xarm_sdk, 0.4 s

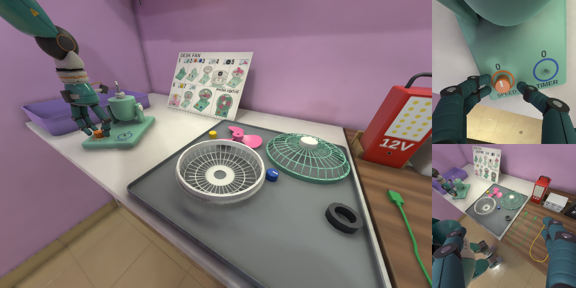R 307 -188 426, 39 63 -67, 79 -60 -11, 126, tips 0 -75 146, 12 74 147, -12 74 147. L 187 633 46, -2 0 -100, 48 -88 -1, 43, tips 0 31 145, 12 -30 147, -12 -29 147. Base. Head 46 32. Camera 170 64 259, 59 61 -53, 72 -70 0
right.set_servo_cartesian([307.4, -188.2, 425.9, -170.6, -47.3, 46.0])
right.set_gripper_position(850)
right.move_thumb(0.0, -74.9, 145.6)
right.move_index(11.5, 73.6, 146.7)
right.move_middle(-11.5, 73.6, 146.7)
left.set_servo_cartesian([187.3, 633.1, 46.0, -179.3, 0.8, 28.9])
left.set_gripper_position(290)
left.move_thumb(0.0, 30.7, 145.3)
left.move_index(11.5, -29.7, 146.6)
left.move_middle(-11.5, -29.3, 146.6)
base.move(0.0, 0.0, 0.0)
head.move(45.9, 32.1)

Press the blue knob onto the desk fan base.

right.set_servo_cartesian([307.4, -188.2, 426.0, -170.6, -47.3, 45.9])
left.set_servo_cartesian([200.5, 626.9, 75.2, -178.5, -0.8, 27.4])
left.set_gripper_position(435)
left.move_thumb(0.0, 40.8, 145.1)
left.move_index(11.5, -40.5, 146.4)
left.move_middle(-11.5, -40.2, 146.4)
base.move(-0.1, -0.1, 0.0)
